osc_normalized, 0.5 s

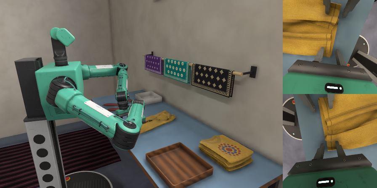R 463 -112 16, -7 21 -97, 94 35 1, 38. L 418 1 17, 7 -19 -98, -94 -35 0, 40. Base. Camera 278 -1190 637, 20 93 -31, 98 -22 -3

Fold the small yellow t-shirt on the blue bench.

[0.040, 0.012, -0.001, 0.000, 0.000, 0.000, 0.71, 0.042, 0.016, -0.004, -0.005, 0.005, 0.002, 0.71, 0.000, 0.000, 0.000]
